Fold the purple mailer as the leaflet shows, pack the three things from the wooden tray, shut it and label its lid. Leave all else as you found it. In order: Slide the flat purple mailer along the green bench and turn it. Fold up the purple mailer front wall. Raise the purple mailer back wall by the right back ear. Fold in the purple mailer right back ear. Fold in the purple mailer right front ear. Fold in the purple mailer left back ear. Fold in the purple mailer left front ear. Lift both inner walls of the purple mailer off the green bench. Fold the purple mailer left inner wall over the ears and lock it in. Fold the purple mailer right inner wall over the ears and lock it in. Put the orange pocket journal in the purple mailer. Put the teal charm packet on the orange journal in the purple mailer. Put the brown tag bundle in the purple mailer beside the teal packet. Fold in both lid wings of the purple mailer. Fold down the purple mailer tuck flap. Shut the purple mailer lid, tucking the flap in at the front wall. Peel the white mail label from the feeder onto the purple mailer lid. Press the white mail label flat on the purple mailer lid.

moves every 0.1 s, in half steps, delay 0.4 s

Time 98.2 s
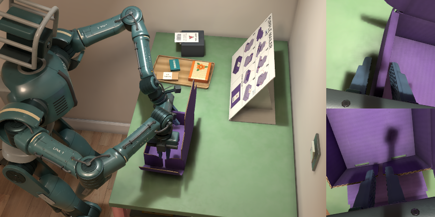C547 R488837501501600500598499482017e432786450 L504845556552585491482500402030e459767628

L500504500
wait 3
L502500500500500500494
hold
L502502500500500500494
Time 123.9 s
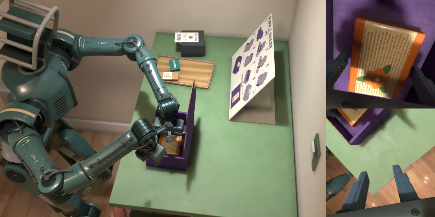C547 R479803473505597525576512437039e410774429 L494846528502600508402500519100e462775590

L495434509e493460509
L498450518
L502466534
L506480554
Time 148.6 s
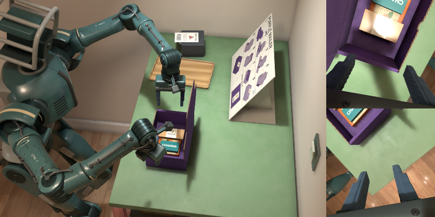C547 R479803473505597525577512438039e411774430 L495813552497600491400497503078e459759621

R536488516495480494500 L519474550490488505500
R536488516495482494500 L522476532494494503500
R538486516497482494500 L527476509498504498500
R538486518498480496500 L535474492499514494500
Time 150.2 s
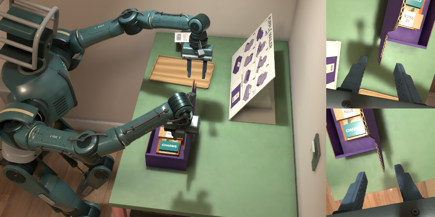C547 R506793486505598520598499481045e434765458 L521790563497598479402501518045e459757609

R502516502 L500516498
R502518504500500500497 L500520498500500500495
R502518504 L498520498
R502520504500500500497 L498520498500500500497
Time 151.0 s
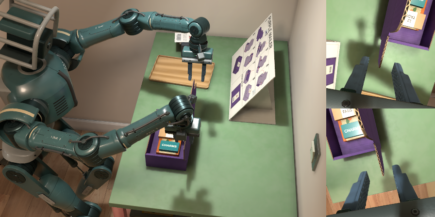C547 R506797486505598520598499481038e434767457 L521794562497598479402501518038e460759611

R500514504 L500516496
R500516504500500500497e495502494 L500516498500500500497
R500516502 L500516498e500500504
R500514504 L500514496
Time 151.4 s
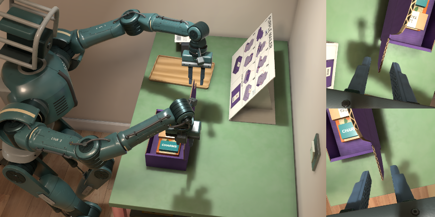C547 R507801487505598520598499481032e435769457 L520798562497598479402501518032e460761613

R500512504 L500510496
R500508502 L500508498
L500504500
hold
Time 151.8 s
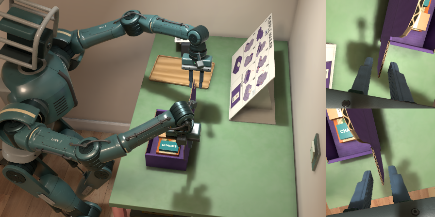C547 R507804488505598520598499481026e434770456 L520802561497598479402501518026e461762614

hold
R500500498500500500494 L500500500500500500494
hold
R500500500
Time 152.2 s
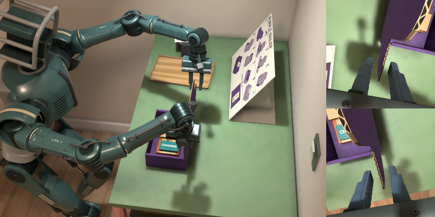C547 R507806488505598520598499481026e434771455 L520804560497598479402501518026e461762614

R500500502500500500494 L500500500500500500494
hold
R500500500500500500495 L500500500500500500495
hold
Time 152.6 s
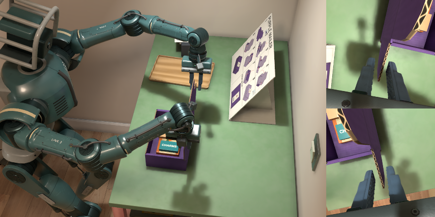C547 R507806488505598520598499481020e434771455 L520804560497598479402501518020e461763614

R500500500500500500497 L500500500500500500497
hold
R500500500500500500497 L500500500500500500497
hold
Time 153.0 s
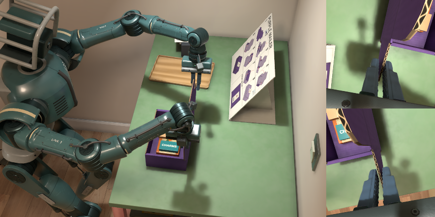C547 R507806488505598520598499481009e434771455 L520804560497598479402501518008e461763614

hold
R500500500500500500504 L500500500500500500504
hold
hold
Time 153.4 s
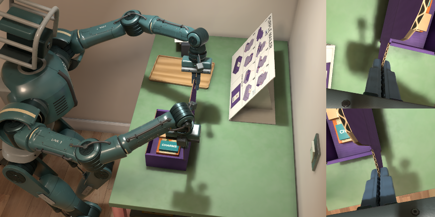C547 R507806488504598520598499481002e434771455 L520804560497598479402501518002e461763614

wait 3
R500500500500504500500 L498500500500494500500
R496500500500510500500 L496500500500488500500
R492500503500520500500 L492500501500480500500
R490500505502530500500 L490500503500470500500
R489500507502534500500 L488500503500466500500
R489500507502536500500 L486498501500464500500
R489500507502536500500 L486498500498464498500e489484527
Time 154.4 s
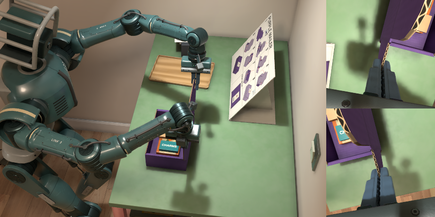C547 R506806488505598520598499478002e434771455 L520804561498598479401501514002e461762615

R489500509502536500500 L488500499498462498500e488482523
R489500509502536500500 L488498499498462500500
R491500509502536502500 L488498497498464500500
R491500511502536502500 L488500497500464500500
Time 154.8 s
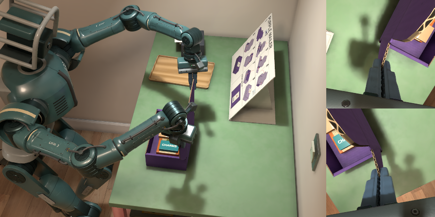C547 R504806490511598518589499455002e431772450 L517804561503598479401501490002e459761621

R491500511502536500500e495492494 L487498495498462500500
R491500511502536500500e493488495 L487498495498462500500
R491500511502536500500 L489498495498464500500
R491502513502536500500 L487500493498464498500
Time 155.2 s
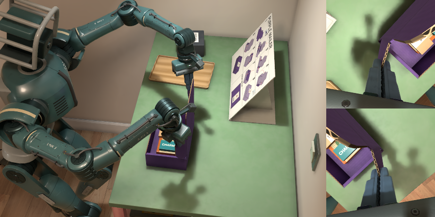C547 R502806491516597515574498432002e429772447 L514804561510598480407502463002e457758626

R489502513502536498500 L485502494498464496500e488480505
R487502513502536496500 L485502494497464492500
R487504513501536494500 L485502494495464492500
R490504515503536494500 L485502494495462492500
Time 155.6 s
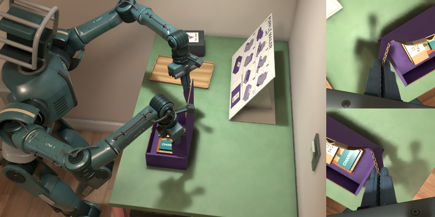C547 R500806494521597511553498415002e428770446 L512804560516597483421502439002e456755627

R490504515503536494500 L485502494495462492500
R490504515503536494500 L487502491493464493500
R490506515505536493500 L487502491493464493500e491480495
R492506515505534491500 L487504491493464493500e491478491
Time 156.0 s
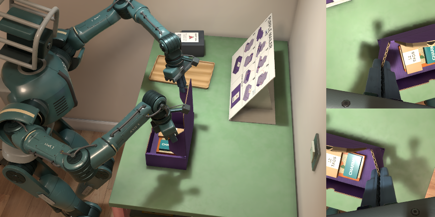C547 R498807497528596504527496404002e427769445 L509805558524596486441504420002e453751629

R492506515505534491500 L487504491493464491500e493482491
R487510513504530485500 L485508496491468487500e490482497
R483514512504524479500 L482512498490476481500
R479520508501514474500 L476516503491486475500
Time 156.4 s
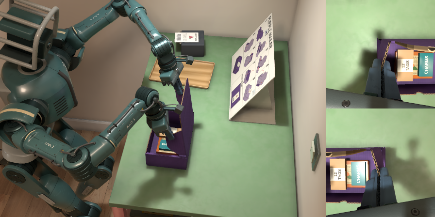C547 R496807500535594498500497400002e427769446 L506806557533594490465503406002e452748628

R476522505499506472500e481506476 L474518505493494471500
R476526503497502470500 L474520505495498470500
R476528503495500472500 L477522507495498472500
R478528504495500472500 L479526506495498472500
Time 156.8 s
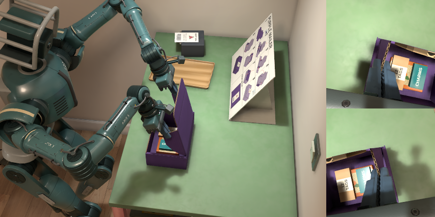C547 R493809503545589491479501402002e427769445 L502807556546589493487499401002e449743627

R480530504497502472500 L481526506493498473500
R484532502497502472500 L482526504493498473500e513512487
R486530501495500474500 L484524504495498474500
R490524499498500482500 L488518503496500480500
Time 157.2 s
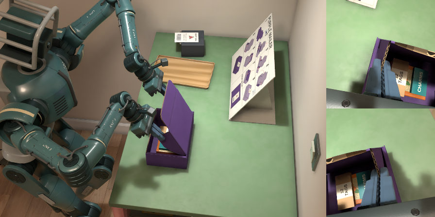C547 R488813504565575488478503403003e424771441 L497812557565575491489497401002e447741629

R494516499499500490500 L494512501497500488500e516526500
R498510498500502496500 L498506500
hold
hold
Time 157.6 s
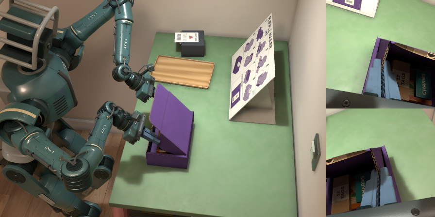C547 R484819505580558485479505402003e424776440 L493817558580558489489496401002e450744627

R500504498500500502514 L500500500498500500490
hold
hold
R502500500
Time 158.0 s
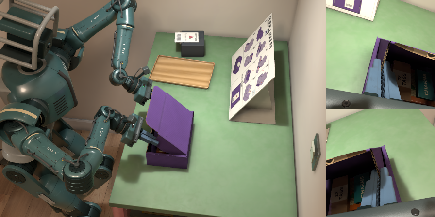C547 R483820506584553485479505402002e425778441 L492819558584553488488496401002e452748626

R500498500
R494494501 L500500500
R484490500498498500500e496486496 L500500500500500500500
R474484497498496502500
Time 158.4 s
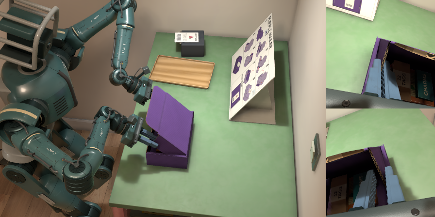C547 R483821506583553485479505402016e424778441 L492819558584553488488495401002e452748627

R469478489501494506493
R473478473508494515500
R479480456514494523496
R484480447519494526500
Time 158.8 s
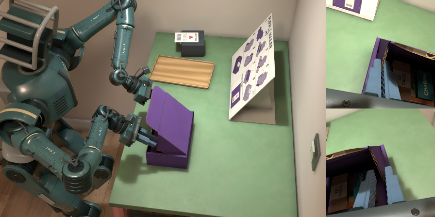C547 R480819505583554485480504402016e424777440 L492819558583554488488495401002e452747626

R487478449519494526495
R488474463517494526500
R492466481513494525500
R494450501509496527500e499466506
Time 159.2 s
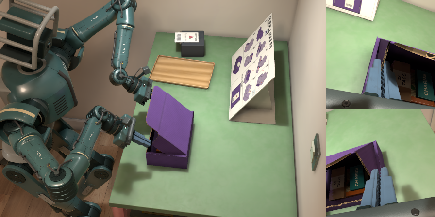C547 R475815498576565493483509402003e414774432 L492819558584554488488495401002e452747626

R494436515507496531500e520454520
R494428521505494532500e531454529
R494430523505492532500e536458532
R499448528505494528500
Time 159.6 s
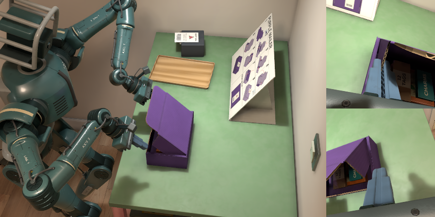C547 R473808491561579504485518403000e401772424 L492819558584554488488495401002e452747626

R506470536502496522500
R517492548502496518500
R527504565504496518500
R535512581504496522500
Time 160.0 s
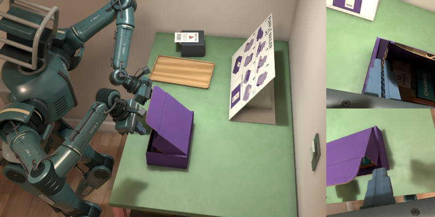C547 R472793496541591510484518403000e406763429 L492819558584554488488496401002e452747626

R538514588505496524500
R532516577504496520500e556494574
R520516558502498516500
R504516536501498508500
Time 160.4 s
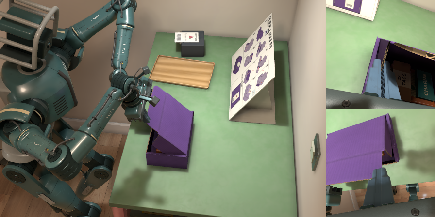C547 R476791508526596513484518403000e417759439 L492819558584554488488496401002e452747626

R492520519
R489516507502500500500
R490512503
R494506501
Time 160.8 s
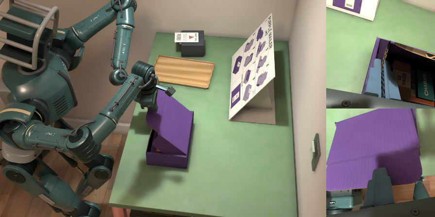C547 R482795523512598515484517403000e430758455 L492819558584554488488496401002e452747626

hold
hold
hold
L502500500498500500514
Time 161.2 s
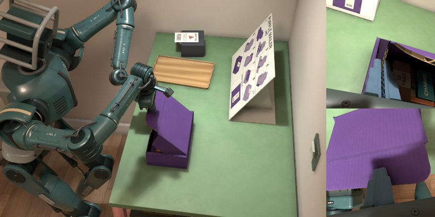C547 R480798525512598516484518403000e431759456 L492819558584553488488495401002e452748626

hold
hold
hold
L496498500
L488492501502500500500
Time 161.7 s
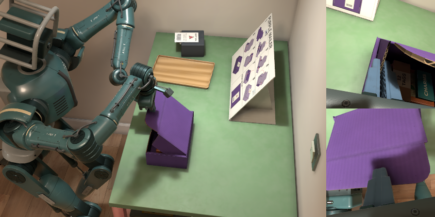C547 R480798525512598516484518403000e431759455 L492819558584553488488495401009e452748627

L478486504502502502500
L471482509500504504500
L476484517495504509496
L487492526488506515500
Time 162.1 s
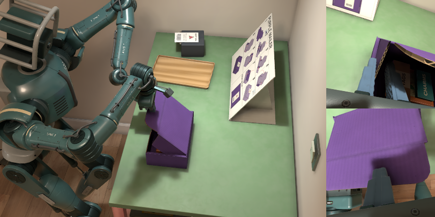C547 R480798525512598516484518403000e431759455 L491819558584553487488495401016e452748627

L495498533482508520494e468530598
L502500536478506524500e463550609
L504500538477506527500e454554599
L504500538477506527500e447550590
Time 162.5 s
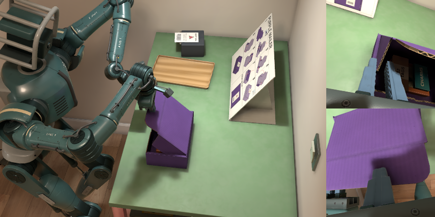C547 R480798525512598516484518403000e431759455 L486815561580557484486492401012e449745632

L504500534476508525492e448546576
L503502528476508525500e452544563
L502506518476510525500e464544544
R500502500 L500510504478512522500e477536531
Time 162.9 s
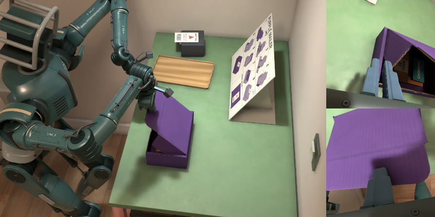C547 R480798525512598516484518403000e431759455 L486815569567567470484473405008e440754654

L499512494478514520500
L499514490476516523500
L501514488476516523500
L501514488478516520500
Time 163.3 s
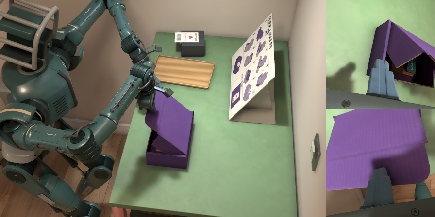C547 R480798525512598516484518403000e431759455 L487816574551571453485453413000e430764667

L500514486478516520500
L499512488476516523500
L499512488476516523500
L499512488476516521500
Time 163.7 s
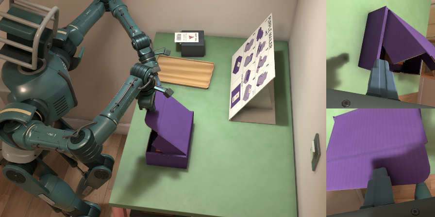C547 R480798525512598516484518403000e431759455 L487819571533569435484436425000e429770670

L499508490480512516500
L499506492485510512500
L500502496491506507500
L500502498496502504500
